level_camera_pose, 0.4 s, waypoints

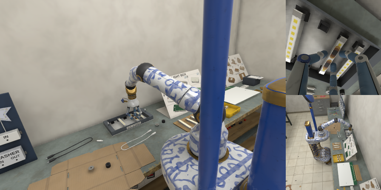R -117 564 1028, 0 100 1, 86 0 51, 35, tips 0 -26 147, 22 13 146, -22 13 146. Base. Camera 594, -4 36 93, 99 10 0
R471641507500600501586500551035t500500500i500500500m500500500 B500500500

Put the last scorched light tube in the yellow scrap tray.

R471641507500600501586500551023t500507500i495497500m505497500
